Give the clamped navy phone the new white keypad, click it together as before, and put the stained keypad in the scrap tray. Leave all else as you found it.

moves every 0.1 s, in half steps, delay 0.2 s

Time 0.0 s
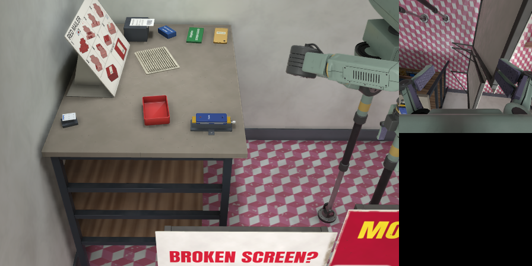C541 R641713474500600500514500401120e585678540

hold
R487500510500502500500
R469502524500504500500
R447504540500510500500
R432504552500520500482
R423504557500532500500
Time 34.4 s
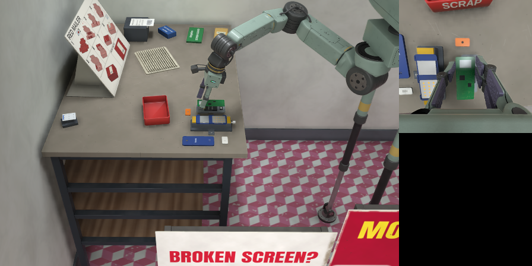C541 R510750589473596507500493600042e596690642

R500516500
hold
hold
R500500500
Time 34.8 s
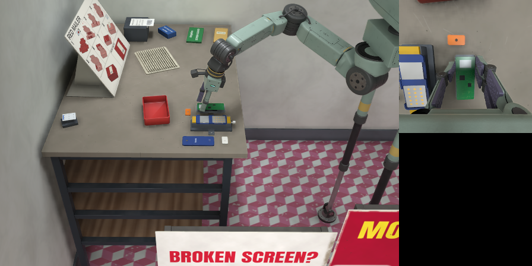C541 R510754590473596507500493600042e596692643

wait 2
R500502500
R500504500
R500506500
R500504500500502500504
hold
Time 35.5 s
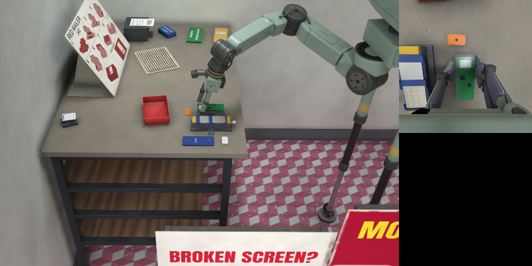C541 R510755590473596507500493600042e596693643

R500500500500500500500
hold
hold
hold
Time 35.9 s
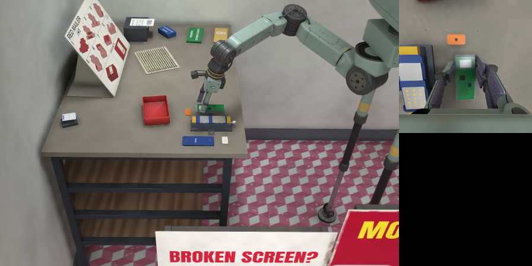C541 R510755590473596507501493600046e596693643

R500494500
R500486500500500500497e500504502
R503468494e502490498
R511452480e501476492
R526452450500500502500
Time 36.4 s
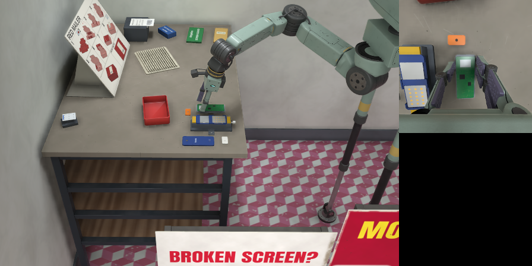C541 R510752589473596507501493600043e596692643

R538464424503498504500
R543484413
R543498415
R535512429500500500500
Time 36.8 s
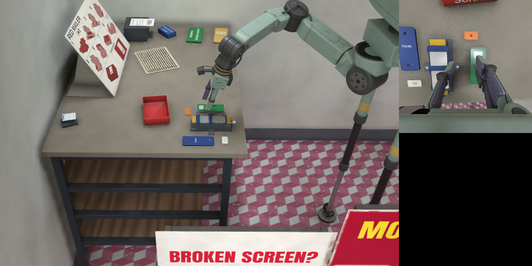C541 R517744575471595508500492600043e595686638

R525520448
R513520474
R505516491500500500500
hold
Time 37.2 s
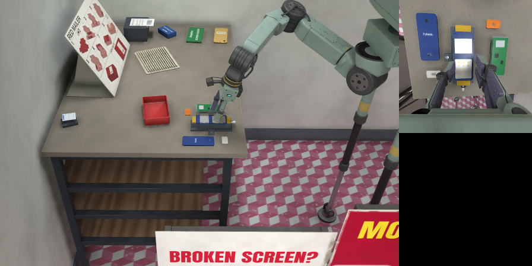C541 R523748564471595508500491600043e591685634

hold
hold
hold
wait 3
R500502500498500498500
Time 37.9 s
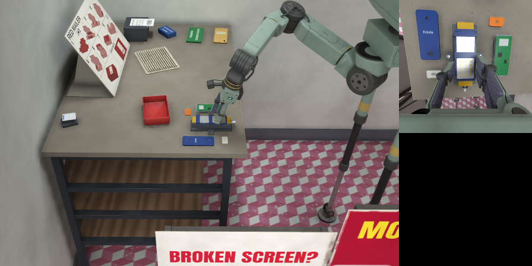C541 R523748564471595508500491600043e591685634

R498502502497500494500
R498504502
R500508500
hold
hold
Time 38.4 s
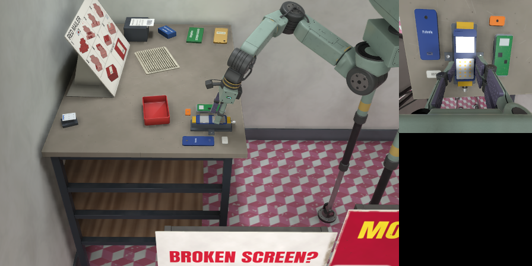C541 R523749564473596507500493600043e590686634

hold
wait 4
R500496500501500504500
R502494500503500508500
R502498500
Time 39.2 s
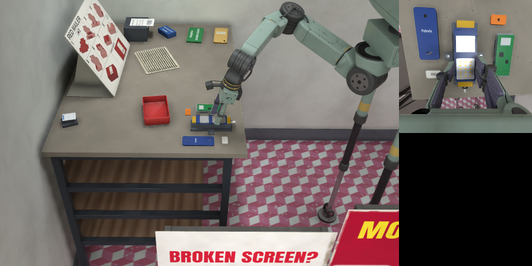C541 R523749564472596507500492600043e591686634

R500504500
hold
R500502500
hold
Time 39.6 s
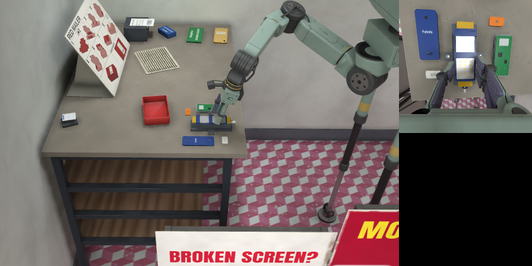C541 R523749564470595509501491600043e591686634

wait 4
R500500500500500500496
hold
hold
hold
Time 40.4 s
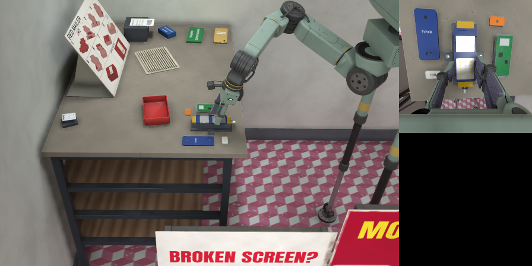C541 R523750564470595509500491600040e591686634

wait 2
R500498500
R500496500
R500492500
R496486501
R482480500
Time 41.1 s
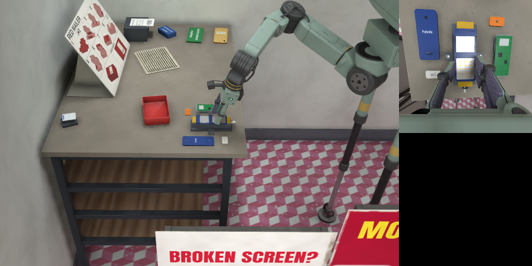C541 R523748564470595509500491600040e591685634

R464478499
R447488499
R443504500
R458516502
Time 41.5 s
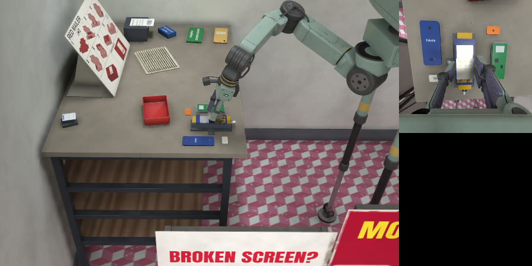C541 R516745564470595508500491600040e589685631

R478520501
R492514499
hold
hold
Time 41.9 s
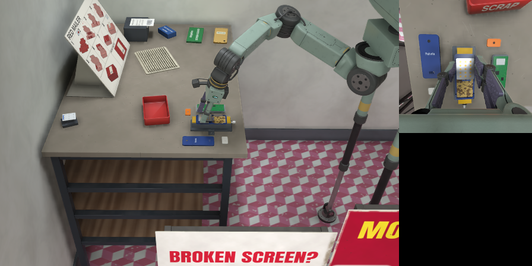C541 R510748564470595509500491600040e586688628

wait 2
R500502500
R500504500
R500506500
R500504500502500500505
